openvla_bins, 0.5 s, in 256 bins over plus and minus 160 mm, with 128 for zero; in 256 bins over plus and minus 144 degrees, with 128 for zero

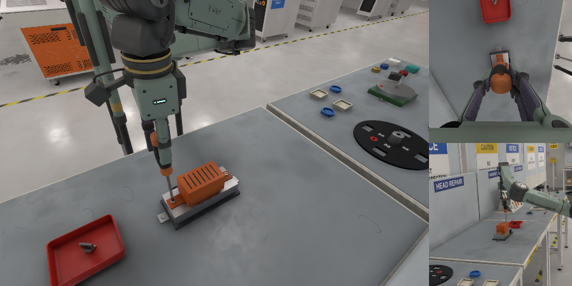R -95 8 401, -4 74 67, -43 -62 66, 31. Base. Camera 499, 4 -74 -67

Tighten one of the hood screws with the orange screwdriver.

132 126 130 126 170 166 0 128 128 128
